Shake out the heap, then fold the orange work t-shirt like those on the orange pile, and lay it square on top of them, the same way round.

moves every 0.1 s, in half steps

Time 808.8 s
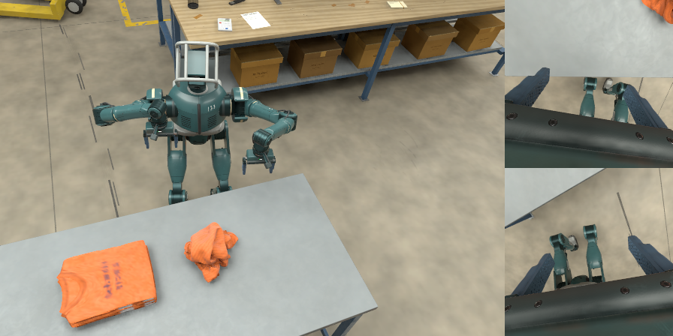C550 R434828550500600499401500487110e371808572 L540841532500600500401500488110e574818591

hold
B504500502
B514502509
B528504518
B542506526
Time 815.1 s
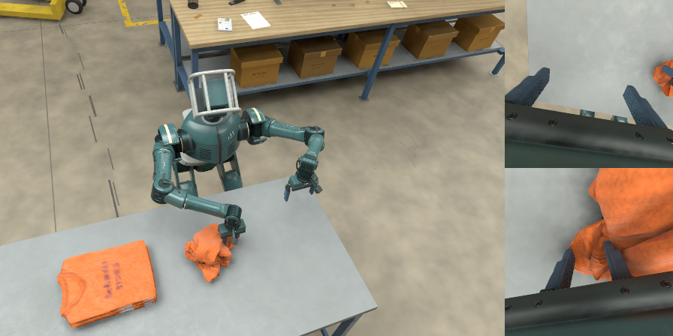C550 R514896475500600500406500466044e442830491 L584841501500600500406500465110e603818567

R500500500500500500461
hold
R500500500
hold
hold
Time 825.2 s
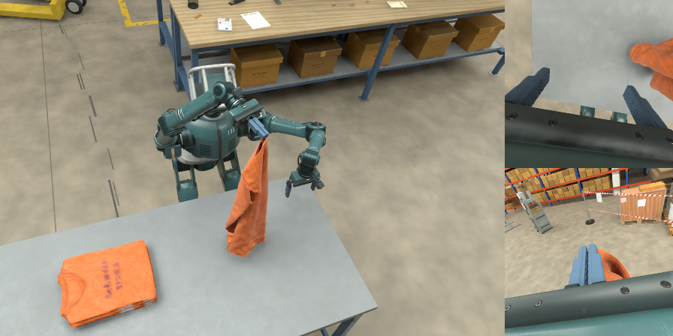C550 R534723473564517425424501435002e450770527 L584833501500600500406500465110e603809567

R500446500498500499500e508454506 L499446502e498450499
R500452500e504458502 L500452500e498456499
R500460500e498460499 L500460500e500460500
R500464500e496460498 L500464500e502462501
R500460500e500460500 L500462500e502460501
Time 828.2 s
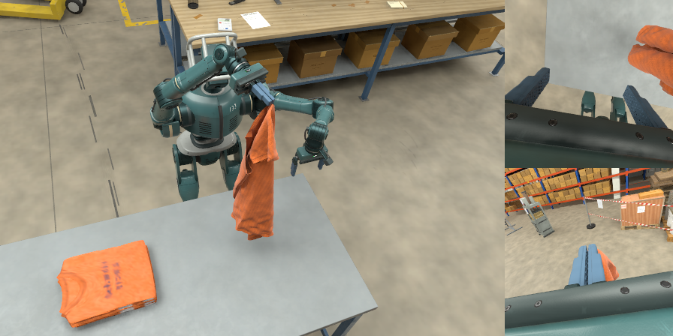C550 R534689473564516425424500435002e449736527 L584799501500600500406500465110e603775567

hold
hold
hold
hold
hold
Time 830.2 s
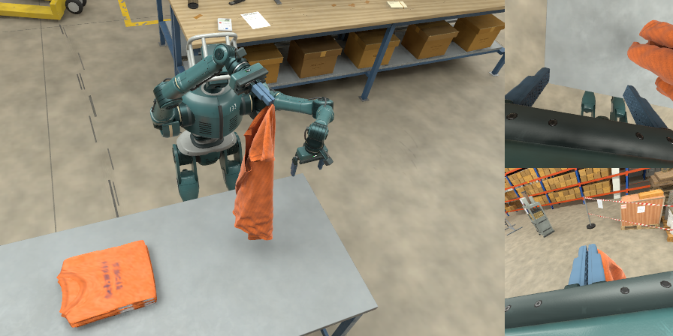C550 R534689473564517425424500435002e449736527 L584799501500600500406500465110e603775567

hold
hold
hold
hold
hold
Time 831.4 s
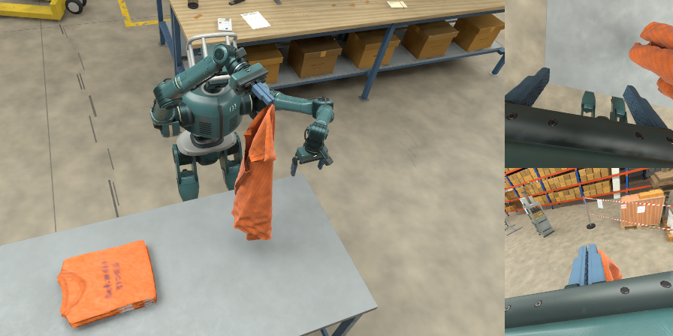C550 R534689473564517425424500435002e449736527 L584799501500600500406500465110e603775567

hold
hold
hold
hold
hold
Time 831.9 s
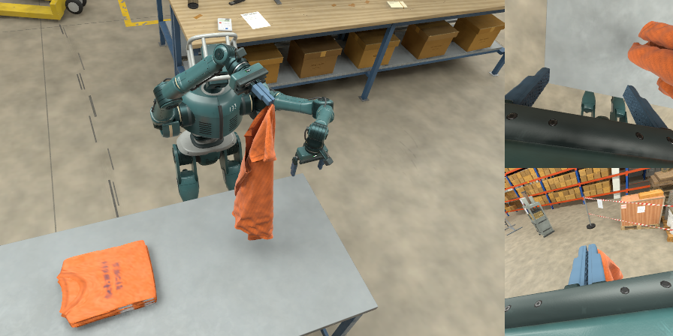C550 R534689473564517425424500435002e449736527 L584799501500600500406500465110e603775567

hold
hold
hold
hold
hold
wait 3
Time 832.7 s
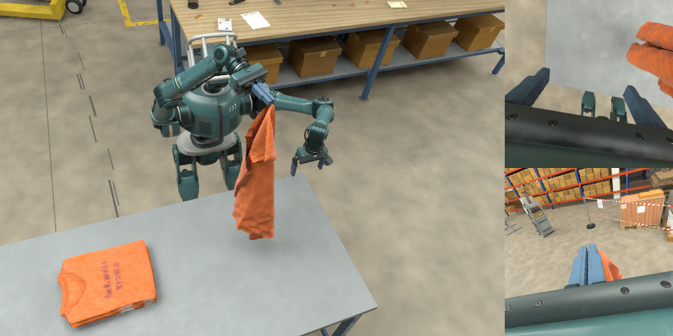C550 R534689473564517425424500435002e449736527 L584799501500600500406500465110e603775567

R500498500510504489500 L504500502493490505460e510496516
R500498500520506477500 L508500502488480510500
R501496503523506471500 L512500503485476513500e521500535
R499498502523506471500 L510500503485476513500
R498496499525506472500 L508498502485476513500
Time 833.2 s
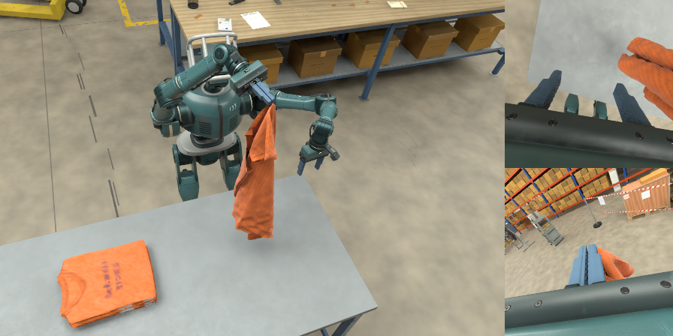C550 R534689473564517425424528441002e450735527 L587799502492599488415487450074e607775573

R500496500525506472500 L508498502487476514500
R502498501523506471500 L510500503487476514500
R499498502523508471500 L511500501485476513500
R498498499523508471500 L509500500485476513500
R500496500525506472500 L508498502485476513500
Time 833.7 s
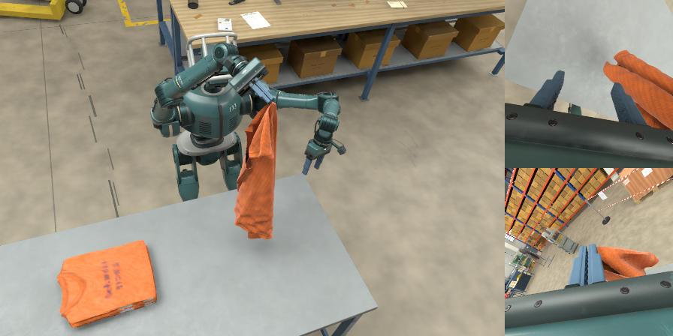C550 R534688473564517425432558455002e450735527 L589799502485595473430470435070e612779582

R500498500525506472500 L508498502485476513500
R499498502523506471500 L507498499485478513500
R499498502523508471500 L507498499485478513500
R498498499526508470500 L506498501485476513500
R500498500525506472500 L506498501485476513500
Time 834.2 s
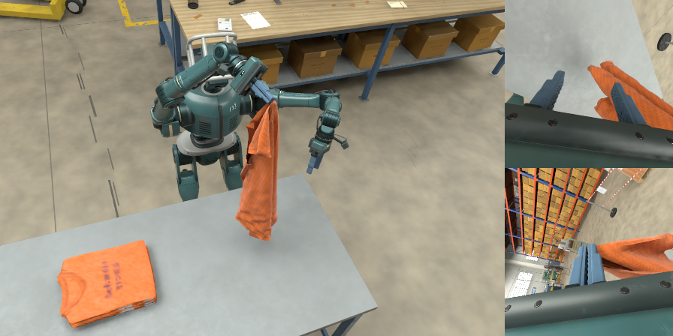C550 R534688473563517425448582475002e451735528 L591798502482588456449454427070e616783590

R502498501523506471500 L506498501485476513500
R500498500523506471500 L505498498485476513500
R500498500523506471500 L504498500487476514500
R500498500523506471500 L504498500487476514500
R500500500525506472500 L503498499485476513500
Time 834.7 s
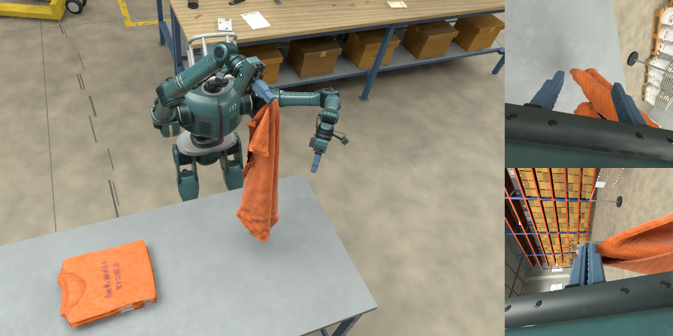C550 R534688473564517425471596497002e452735528 L592798502484579441472439426070e618787598

R499500502525506472500 L503498499485478513500
R499500502523508471500 L503496499487478514500
R500498500523508471500 L498498499496484522500
R500498500523506471500 L493498501502492532500
R500500500525506472500 L495500502507498537500
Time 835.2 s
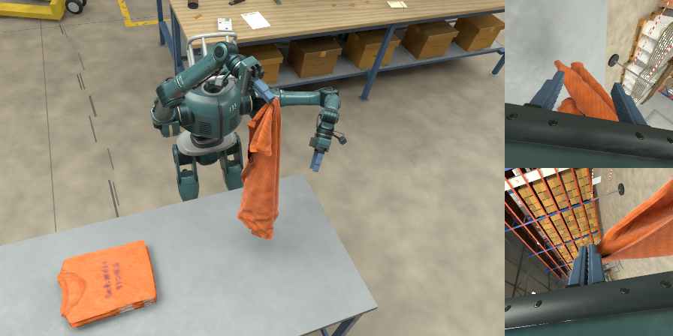C550 R534688473564517425497598519002e452735528 L592797502477572435496432426070e619790603

R500500500525506472500 L494498504507498537500
R502498501523506471500 L494498504507498537500
R500498500524508469500 L494498504507498537500
R498500499524508469500 L494498504508498537500
R500500500523506471500 L492498503508498537500
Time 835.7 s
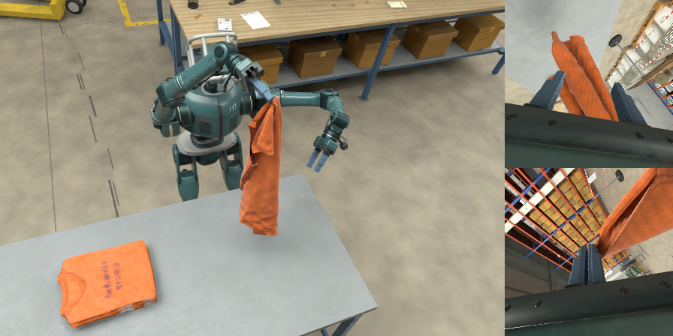C550 R534687473564517425521590538002e452735528 L590797503457566438517439423070e619792604

R500500500525506472500 L492498503507498537500
R500500500525506472500 L495496502507498537500
R501500503523506471500 L495496502507498537500
R500498500523506471500 L495496502508496537500
R498498499523506471500 L492496503508496537500
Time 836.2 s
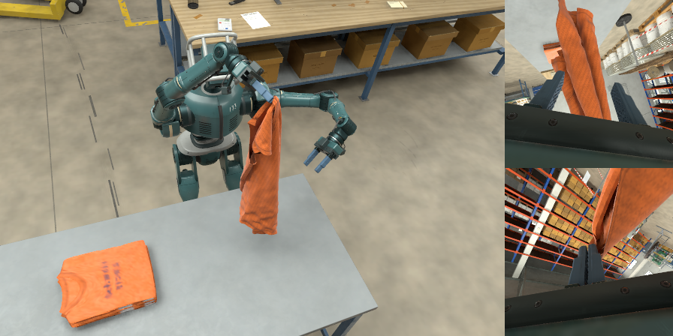C550 R534687473564517425547569556002e452735527 L588796503437551441539455419070e619795605

R500500500525506472500 L494496504507498537500
R500500500525508472500 L495496502507498537500
R502500501525508472500 L495496502507498537500
R499498502523506471500 L495494502507498537500
R499498502523506471500 L495494502507498537500
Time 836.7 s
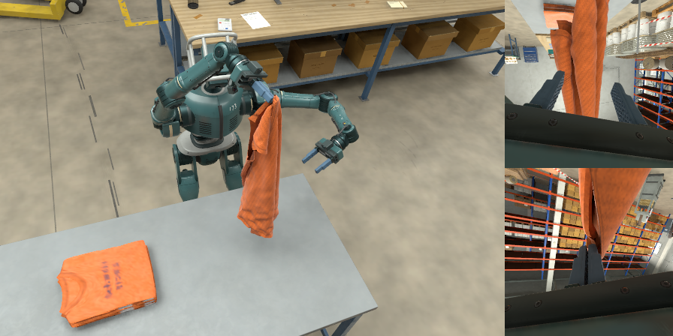C550 R534687473564517425565541564001e452735528 L587794504424530442552476418070e619798606

R498500499523506471500 L495494502508498537500
R500500500523506471500 L496496503508496537500e501508512
R500500500523508471500 L497494501507496537500
R499498502522506473500 L495494502506498534500
R500498500515504483500 L497496501505500522500
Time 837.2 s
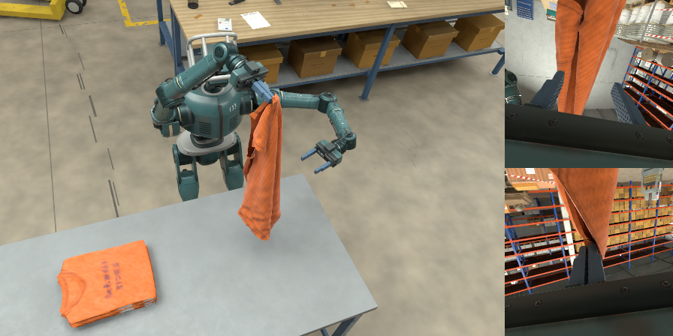C550 R534687473564517425575510566001e451736527 L586793504419509442558499419070e619801609

L500500500502500510500
hold
hold
hold
hold
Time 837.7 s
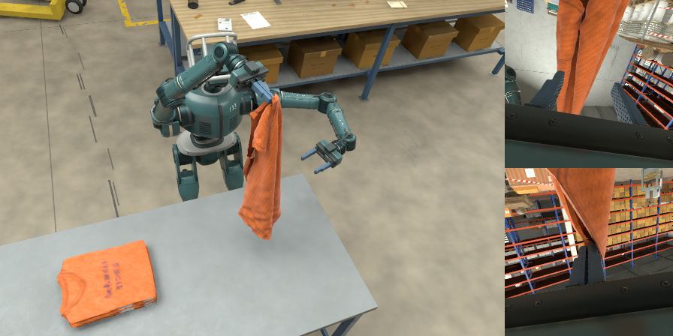C550 R534687473564517425575508566001e452736527 L586793504419507442558500419070e619802609

L499500502
L497500501
hold
hold
hold
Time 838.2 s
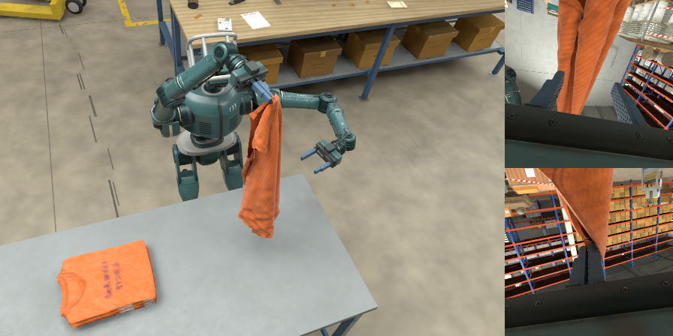C550 R534687473564517425575508566001e452736527 L585793504419507442558500419070e619802609

hold
hold
hold
hold
hold
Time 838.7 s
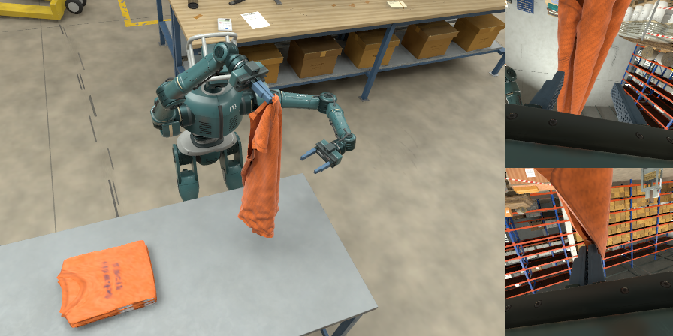C550 R534687473564517425575508566001e452736527 L585793504419507442558500419070e619802609

hold
hold
hold
hold
hold
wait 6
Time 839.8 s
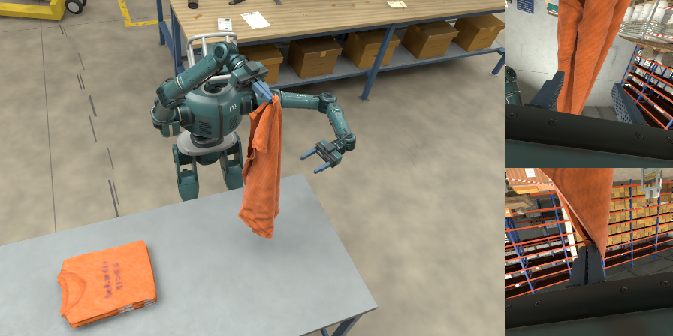C550 R534687473564517425575508566001e452736527 L585793504419507442558500419070e619802609

hold
hold
hold
hold
hold
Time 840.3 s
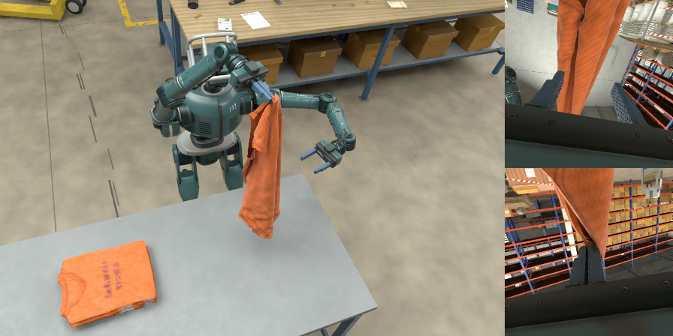C550 R534687473564517425575508566001e452736527 L585793504419507442558500419070e619802609

hold
hold
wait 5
R506502496499500497500 L482496505500490500490
R513506491497500496500 L466494510500480500500
R516508490495500496500 L457492510501476498500
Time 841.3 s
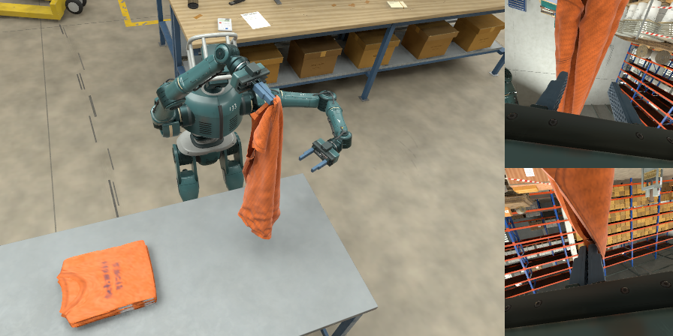C550 R535688472564516425575508566001e452736527 L582793505423507437564500423060e619801613

R516506490495500496500 L458494508501474498500
R515508487497500496500 L459494507501474498500
R517508488496500498500 L459494507500476500500
R516506490495500497500 L457494506500476500500
R515504492495500496500 L458496504501476498500
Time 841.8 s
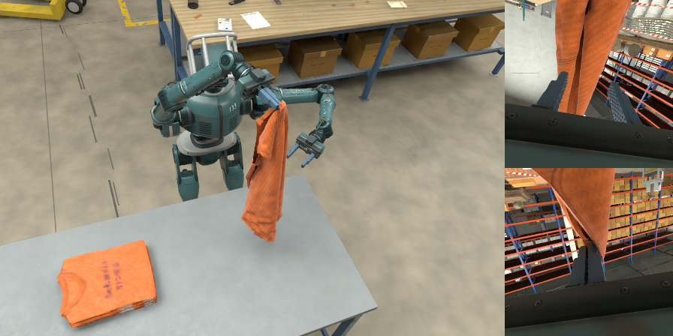C550 R539690470564512424575508565001e453738525 L572791506438508422578500437060e618800622

R511504492497500496500 L466496501501478498500
R508504493497500496500 L474496498500482500500
R508504493 L477496498500486500500
R507502495497500496500 L476498499500488500500
R508502497 L477498498502488501500
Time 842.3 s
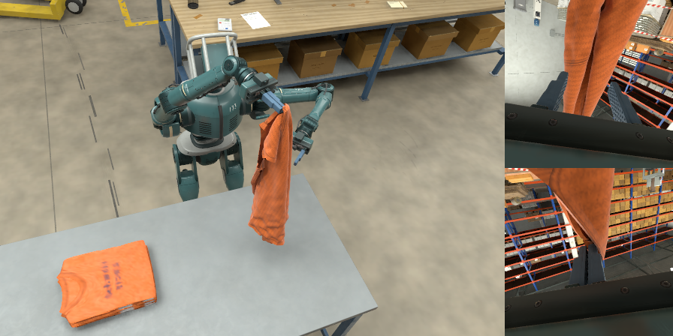C550 R542691467565508424576508565001e454739523 L564790506453509412588499453060e618798623

R506502496 L478500496502488501500
R506502496498500499500 L478500496501488498500e501488485
R507502495497500496500 L478500494501486498500e503484479
R509504495497500496500 L472498489503480499500
R511504492497500496500 L466500483502474501500
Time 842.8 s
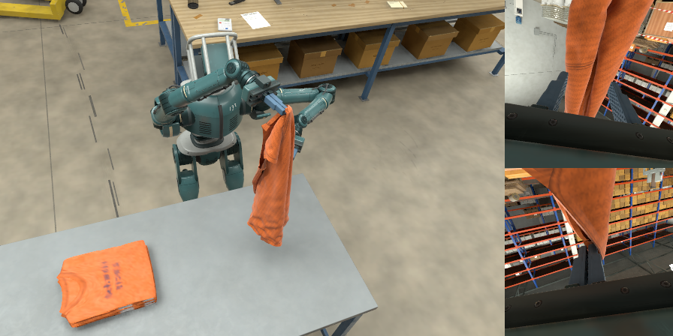C550 R544692466565505424576508565001e454739522 L557790504465511407594499465060e619795616

R513506491 L463498480499470502500
R512506493496500498500 L463496480499470502500
R510504494496500498500 L463496480500472500500e491478395
R510504494497500496500 L463498480503472499500e481470388
R510504494497500496500 L463498480503472499500e470470383
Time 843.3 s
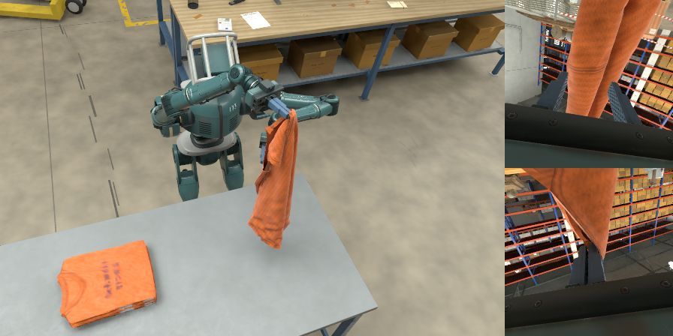C550 R547693464565502424576508565001e456741522 L547789499490511401600500490060e617791591

R512504495 L464498482501472498500e460470385
R510504494497500496500 L464500482501472498500
R511504496 L465500481500472500500
R509504495496500498500 L464500478502474501500
R509502495496500498500 L466500479503474499500
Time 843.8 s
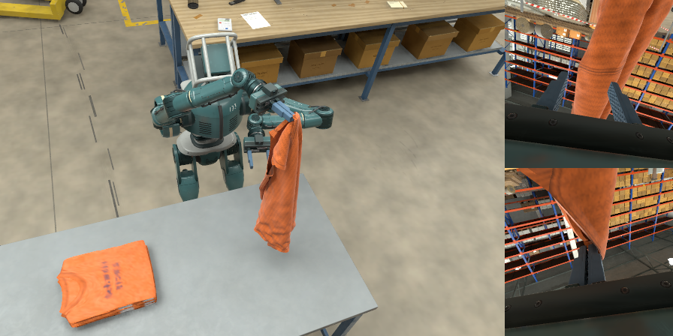C550 R550695463565499424576508564001e458742521 L538789494514511402599500514060e603784562

R508502497 L466500479503474499500e425462426
R506502496499500497500 L468500480500476500500e423450443
R503500499 L481500489500486500500
hold
R504498502498500499500
